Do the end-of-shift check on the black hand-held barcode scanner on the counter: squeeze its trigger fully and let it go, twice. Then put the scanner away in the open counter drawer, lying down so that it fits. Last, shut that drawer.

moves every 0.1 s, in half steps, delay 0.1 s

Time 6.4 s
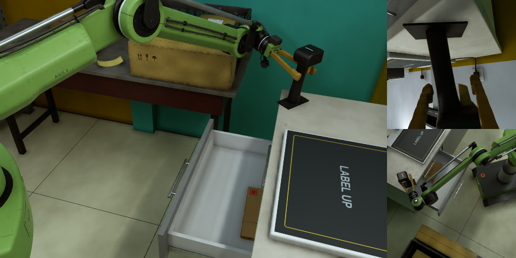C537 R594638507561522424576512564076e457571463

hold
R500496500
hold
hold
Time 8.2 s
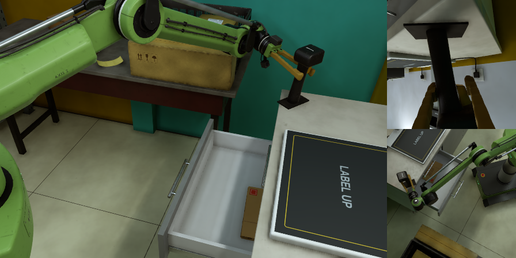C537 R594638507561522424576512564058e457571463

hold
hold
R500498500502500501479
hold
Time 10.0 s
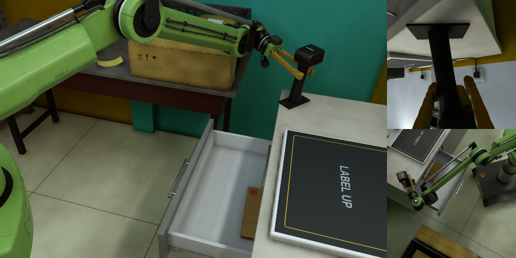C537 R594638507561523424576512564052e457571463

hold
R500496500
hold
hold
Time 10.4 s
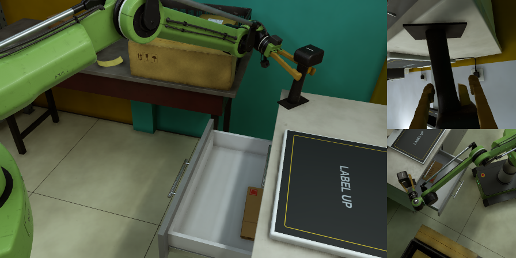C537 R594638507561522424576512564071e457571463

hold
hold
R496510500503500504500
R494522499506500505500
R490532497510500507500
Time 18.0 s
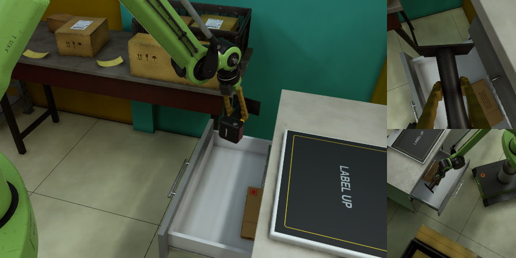C537 R539671493527594519588484455033e437514422

R498534499e523564513
R498538499e524566514
R498538499e524566514
R498536499e523566513
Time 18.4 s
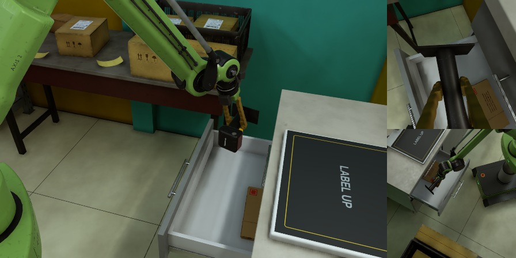C537 R538680493527594519588484455033e437523422

R498536499e523568513
R498542499e524570514
R498544499e526570515
R498540499e524568514
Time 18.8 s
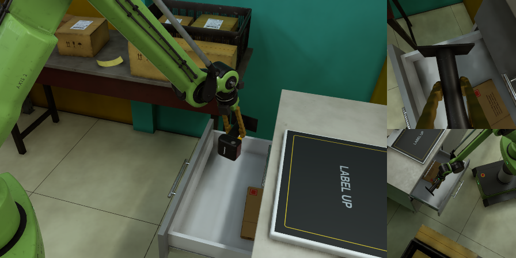C537 R539689493527594519588484455033e437532422

R498540499e524568514
R498542499e524568514
R498538499e524566514
R500538500e523566513
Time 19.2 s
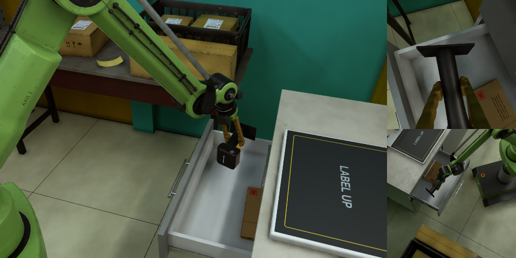C537 R538699493527594519588484455033e437542422

R498538499e524566514
R498540499e523566513
R498540499e523566513
R498536499e523564513
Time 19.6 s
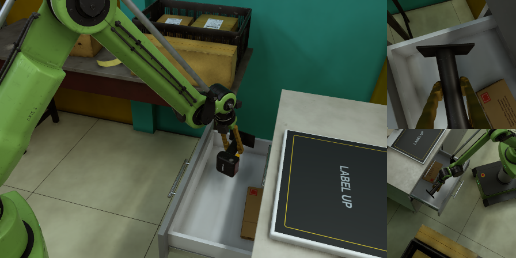C537 R538708493527594519588484455033e437551422

R498540499e523566513
R498538499e523566513
R498540499e523566513
R498540499e523566513
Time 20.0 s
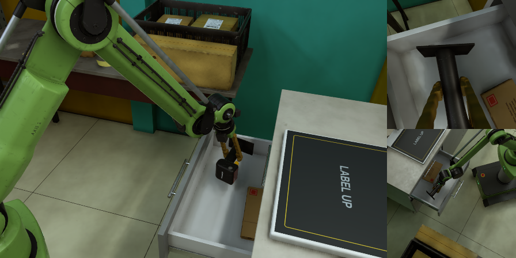C537 R538717493527594519588484455033e437560422

R500536500e521564512
R500528500e517560511
R498520499e515552510
R498510499e519538511
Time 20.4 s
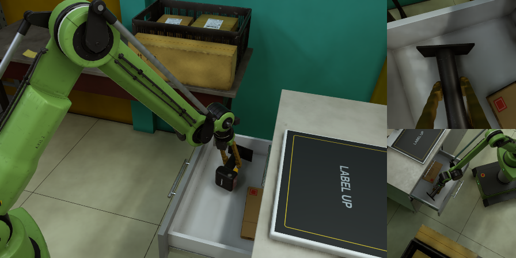C537 R539725493527594519588484455033e437568422

R498502499
hold
hold
hold
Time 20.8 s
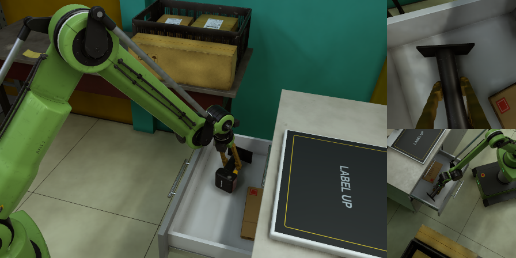C537 R538727493527594519588484455033e436570422

hold
R498500499
R498504499
R500506500
R500508500
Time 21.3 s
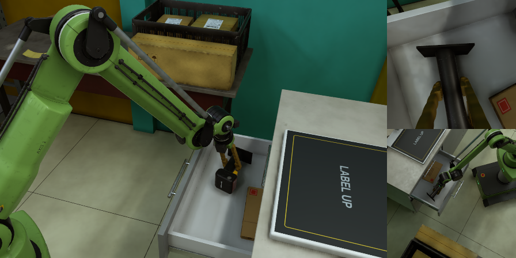C537 R538728493527594519588484455033e437571422

R498508499
R498508499
R498506499
R500508500
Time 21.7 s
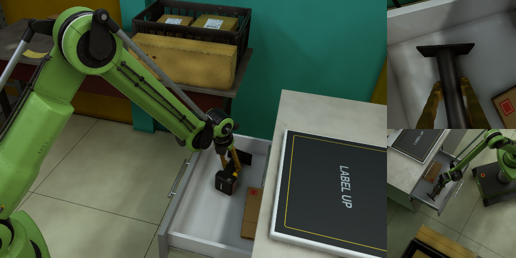C537 R538730493527594519588484455034e438572423

R498496499
R500496500
hold
hold
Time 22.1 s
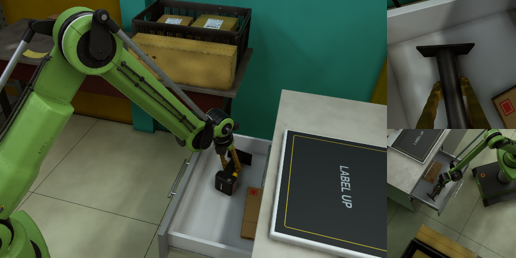C537 R538730493527594519588484455033e438572423

hold
hold
R498498499500500500520
hold
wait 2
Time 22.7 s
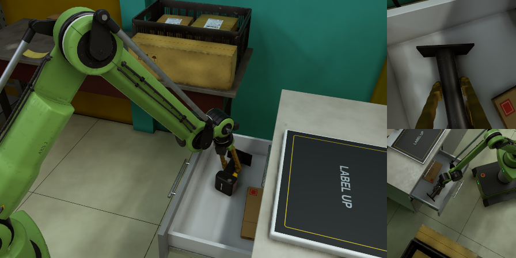C537 R538730493527594519588484455039e438572423

hold
hold
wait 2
R496490498
R494478495
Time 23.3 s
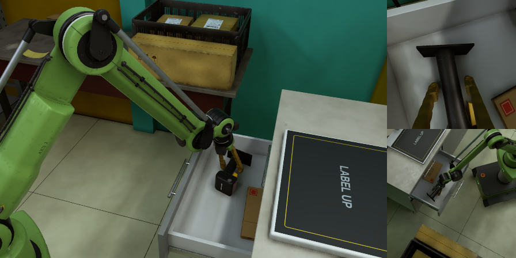C537 R538730493527594519588484455054e438572423

R486462491
R480448490
R468434489
R455424487502500501500
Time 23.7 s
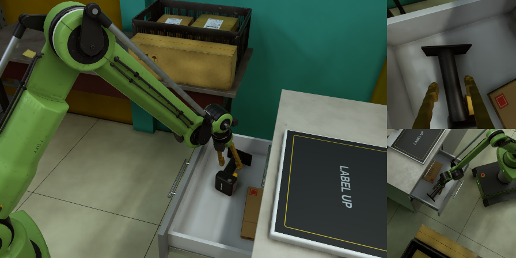C537 R536723492527594519588484455054e433568420

R438422486
R426426487502500501492
R413442487
R403460484503500499481
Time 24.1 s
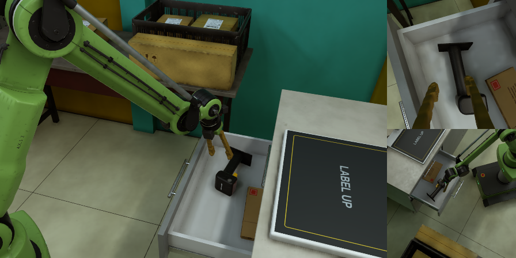C537 R524708489526594520588485455054e419557412

R394480484502498501500
R389492482504498502477
R385500484
R384500482502500501483
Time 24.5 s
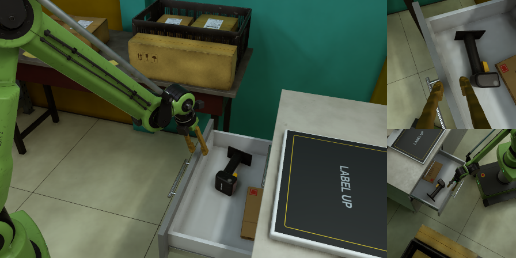C537 R503703486526594522588486455029e404549404

R394508484
R411518486501498503500
R435540491
R462560495501500503500
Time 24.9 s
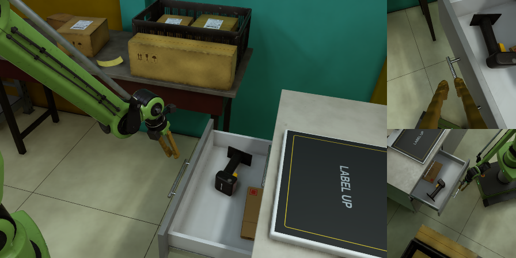C537 R481704483527594523588486455012e394546399

R485576499501500503500
R496582500
R500580500
R500574500
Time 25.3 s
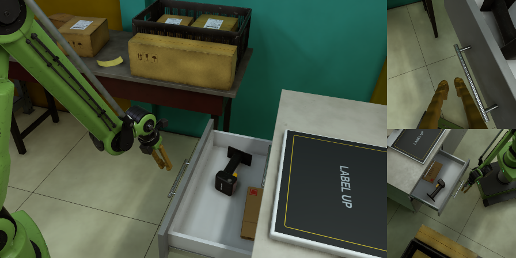C537 R476719482526594524589487455012e403550410

R498552499
R498534499
R498514499
hold
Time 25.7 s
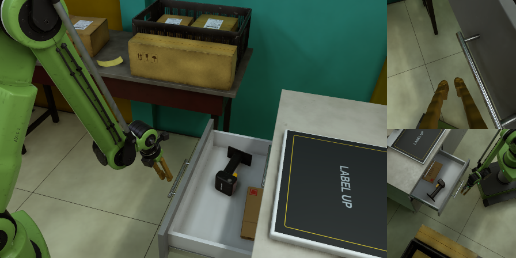C537 R476732482526594524589487455012e413557420

hold
hold
R504498497
R511498496
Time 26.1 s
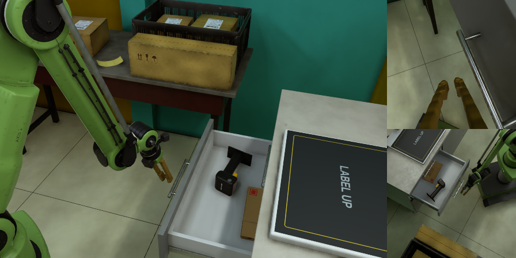C537 R476732482525594523589487455012e413557420

R523498493
R534498490
R548498483
R561498481496502498500
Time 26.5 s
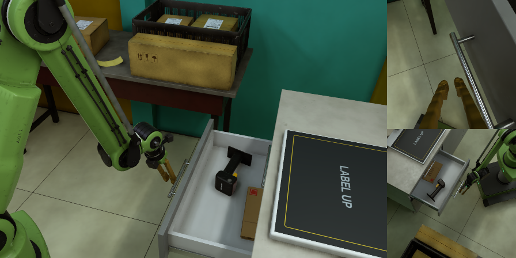C537 R481733481525594523589487456012e415558419

R577496475495504496500
R587496471494504495500
R593496469492504494500
R595496468492504494500
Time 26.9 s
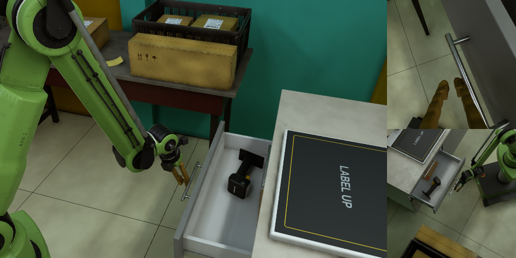C537 R496733476527594520588485455011e421560417

R595494468492504494500
R595494468490504493500
R593494469490504493500
R590496470492504494500
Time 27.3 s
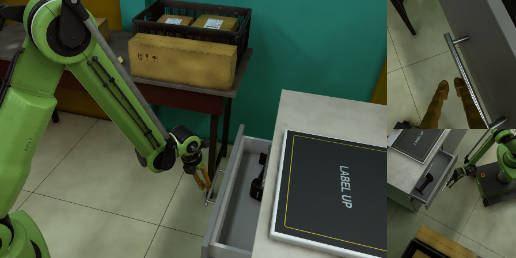C537 R515733470530594514586479453011e428563416

R593496469492504494500
R591496469492504494500
R585494472494502495500
R577494475494502495500
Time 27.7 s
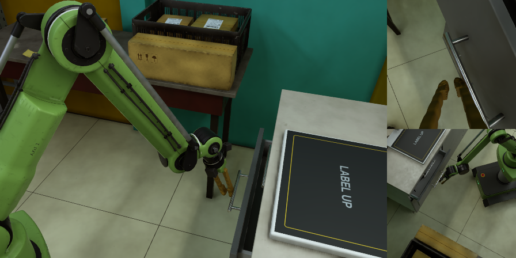C537 R534733464534594508584474453012e436567414

R566494479494504495500
R551496482495502496500
R533496487497502496500
R520496492
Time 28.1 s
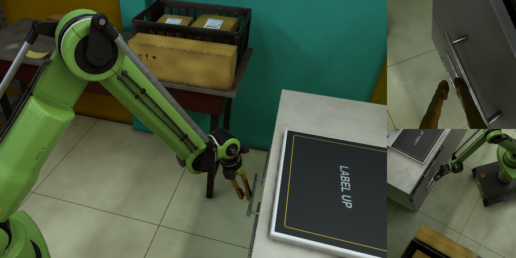C537 R548733459536593503583470452012e442571413

R508496497499500497500
hold
hold
hold
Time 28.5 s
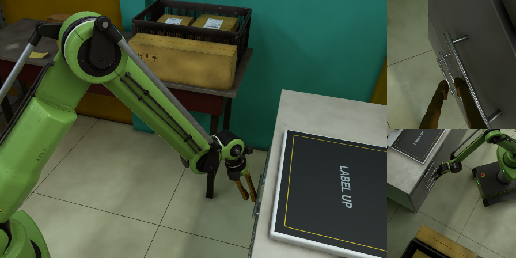C537 R551732458537593502582469453012e443571413

R500498500
R505498498
R509498495
R511496496
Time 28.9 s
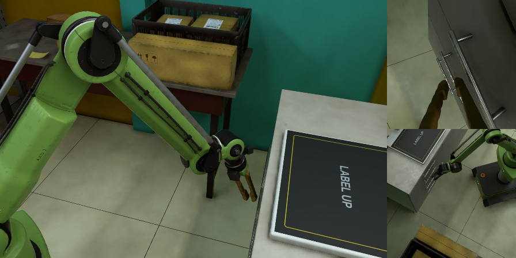C537 R552733458537593502582468453012e443571413

R509496495
R509498495
R509498495
R510498498
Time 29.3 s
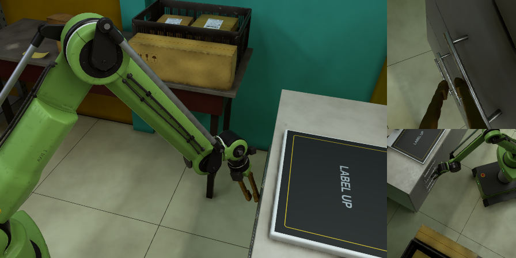C537 R554732457537593502582469453012e444572413

R513498495
R498498499
R497498501
hold
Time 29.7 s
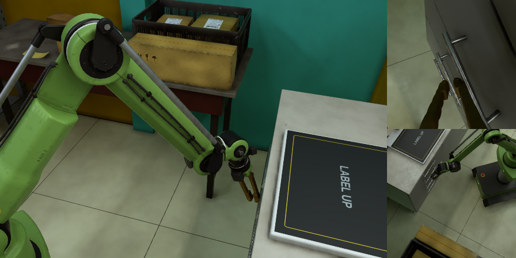C537 R554732457537593502582468453011e444572413

hold
hold
hold
R492496503500500500504
R482492505500500500521
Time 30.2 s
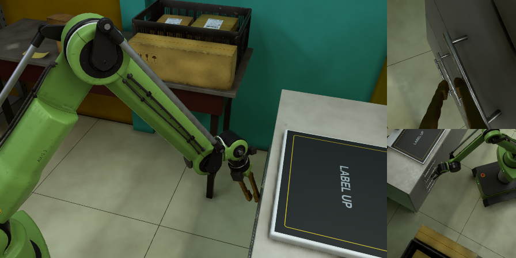C537 R554732457537593502582468452012e444572413

R467486508
R456480512500500500540
R450472516500500500540
R453466515500500500540
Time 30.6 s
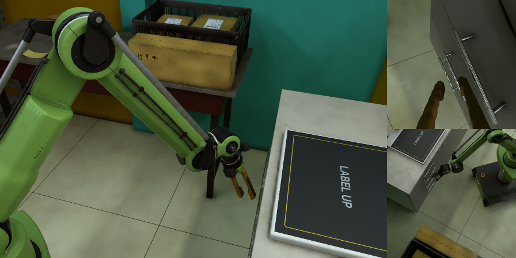C537 R547730460537593502582468452033e440569413

R459458511500500500540
R462454510500500500540
R463452508500500500540
R467456508
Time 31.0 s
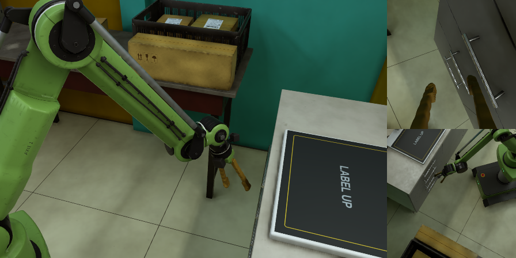C537 R538721462537593502582468452069e431563412

R475466506
R482478505
hold
hold
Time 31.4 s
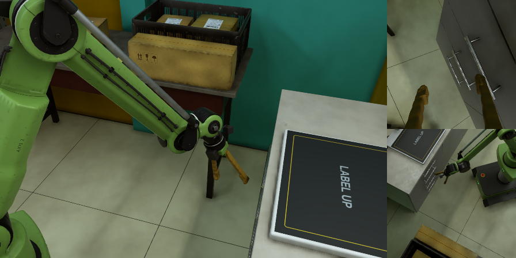C537 R534715464537593502582468453095e424558409

R500498500
hold
hold
hold
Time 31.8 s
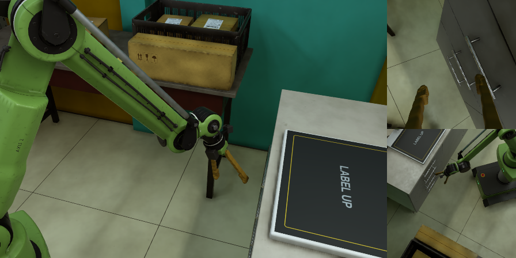C537 R534715464537593502582468452095e424558409

hold
hold
hold
hold
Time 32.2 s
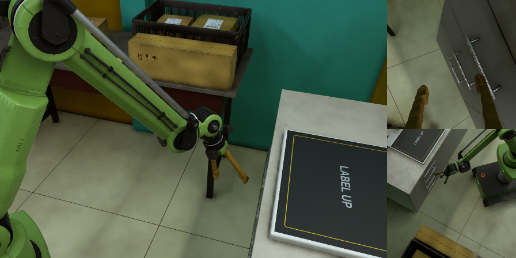C537 R534715464537593502582468452095e424558409

done
